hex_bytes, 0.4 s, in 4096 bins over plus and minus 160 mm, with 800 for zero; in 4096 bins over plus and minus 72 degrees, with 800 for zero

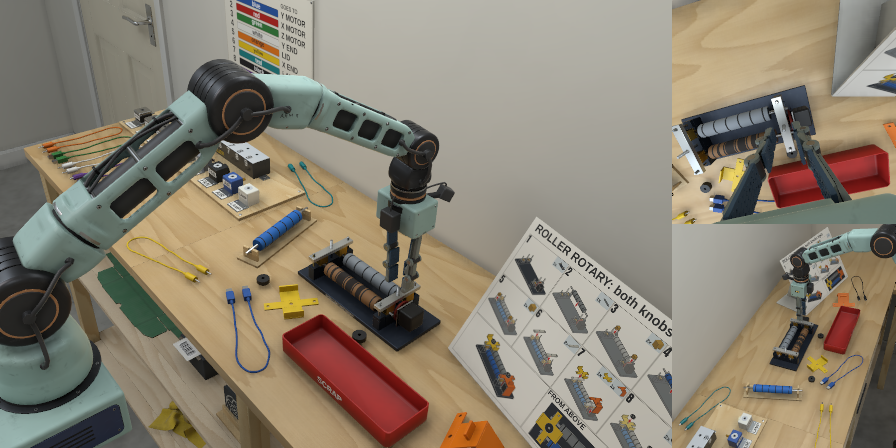R 138 773 973, 0 100 0, 65 0 -76, 30. Base. Camera 888, 1 56 83, 100 -2 0

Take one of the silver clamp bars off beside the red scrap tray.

8017FE928800800800C84800800800
